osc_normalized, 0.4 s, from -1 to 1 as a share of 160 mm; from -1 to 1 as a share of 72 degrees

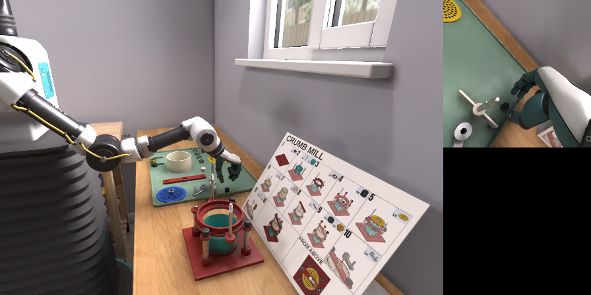R 636 -182 61, 0 0 -100, 97 25 0, 28, tips 15 25 124, 24 68 125, 6 68 125, -10 40 66, -21 39 59. Base. Camera 365 -926 490, 29 89 -36, 95 -31 1

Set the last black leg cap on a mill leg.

[-0.004, 0.003, -0.200, 0.000, 0.000, 0.000, 0.42, 0.000, 0.000, 0.000, 0.000, 0.000, 0.000, 0.000, 0.000, 0.000, 0.000, 0.000, 0.000, 0.000, 0.000, 0.000, 0.000, 0.000, 0.000]
